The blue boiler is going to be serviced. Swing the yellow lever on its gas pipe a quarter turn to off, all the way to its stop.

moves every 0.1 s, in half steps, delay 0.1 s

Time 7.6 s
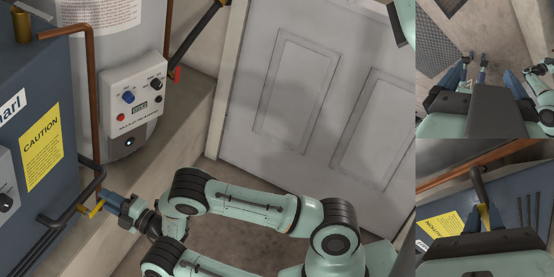C548 R468833489412498548491599489022e525762445 L511771372500600500471500596094e578702342

R496518500500498494530e497508484
R498510500511500487500e494506466
R506506496515500485500e492506454
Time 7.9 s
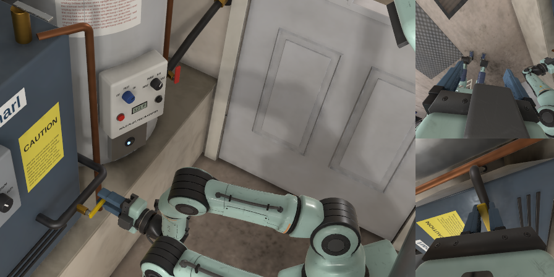C548 R468833489412498548492599489023e525762445 L511771372500600500471500596094e578702342

R519486489516500491500
R547490474e493500444
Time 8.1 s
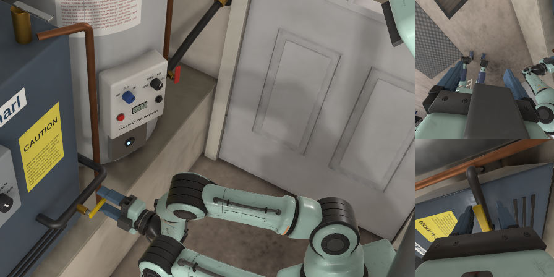C548 R468835489412500547496600493052e524763442 L510771373500600500471500596094e578702342

R570496460e494508430
R590500451e495520412
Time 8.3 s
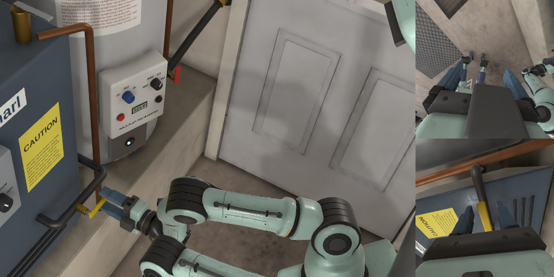C548 R470834488412500547498600496052e524762438 L510771372500600500471500596094e578702342

R597498447502500500500e499528404
R588496451e501528412
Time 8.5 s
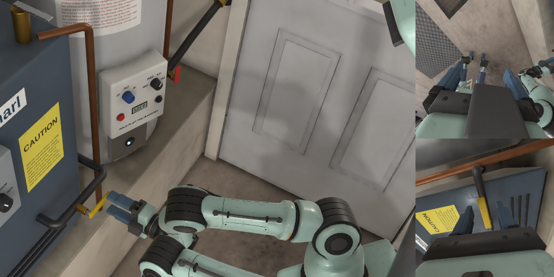C548 R477834484412501547499600496052e523763432 L510771373500600500471500596094e578702342

R568498462e504528426
R543498478e504518454
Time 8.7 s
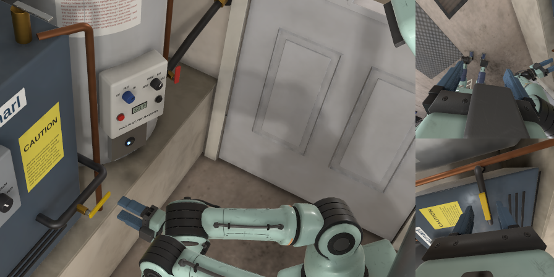C548 R484834480412501547499600497052e523765425 L510771372500600500471500596094e578702342

Re503512474
R510500495
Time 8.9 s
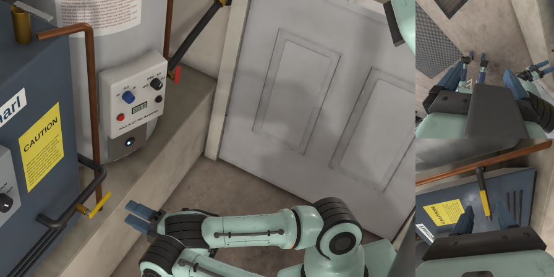C548 R489834478412500547499600497052e524767420 L510771373500600500471500596094e578702342

hold
hold
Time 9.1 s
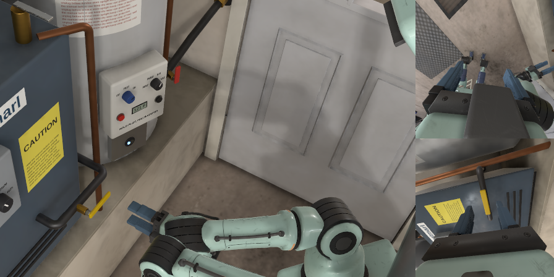C548 R490833478412500547499600497052e524768419 L510771373500600500471500596094e578702342

hold
hold
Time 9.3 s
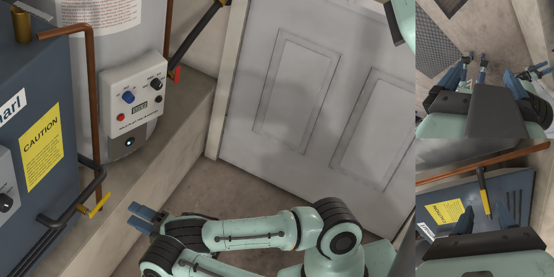C548 R490833477412500547499600497052e524768418 L510771373500600500471500596094e578702342

hold
hold
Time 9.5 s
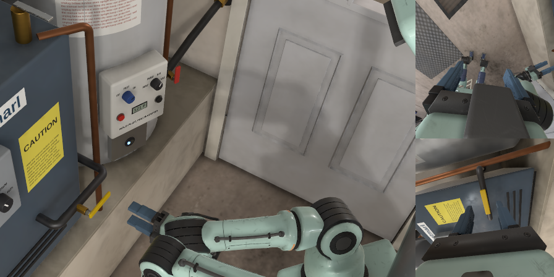C548 R490833477412500547499600497052e524768418 L510771373500600500471500596094e578702342

hold
hold
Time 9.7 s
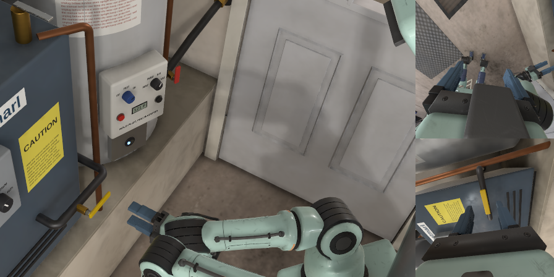C548 R490834477412500547499600497052e524768418 L510771373500600500471500596094e578702342

hold
hold
